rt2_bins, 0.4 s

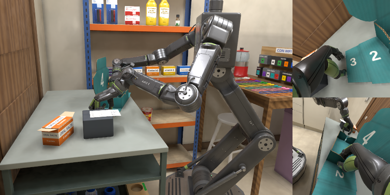R 518 -107 33, -22 27 -94, 5 96 26, 0, tips 15 39 124, 24 53 125, 6 52 126, -10 42 55, -22 42 50. L 526 250 19, 13 3 -99, -96 -26 -14, 40, tips 12 -20 124, 24 -75 125, 6 -75 125, -10 -40 66, -21 -39 60. Base. Camera 215 1235 372, 10 -96 -26, -99 -11 2

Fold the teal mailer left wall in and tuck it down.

0 128 128 128 128 128 128 255 128 128 128 128 128 128 128 128 128 128 128 128 128 128 128 128 126 149 104 127 127 136 129 129 128 128 128 128 128 128 128 128 128 128 128 128 128 128 128 128
